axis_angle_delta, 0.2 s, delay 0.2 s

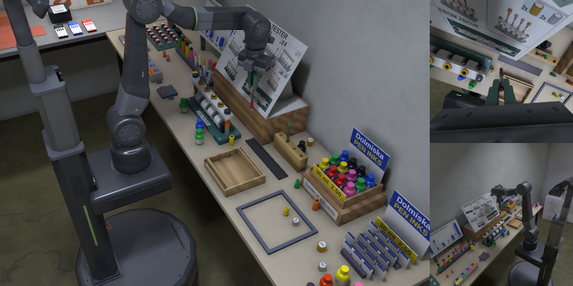R 512 -102 271, 0 -1 -100, 46 -89 1, 8. Base. Camera -170 -1174 1088, 33 68 -65, 89 -45 -1

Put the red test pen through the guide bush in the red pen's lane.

position: -3.2 7.9 0.8; rotation: 0.00 0.01 1.00 46.4; gripper: 0.6
base: 0.0 0.0 0.0
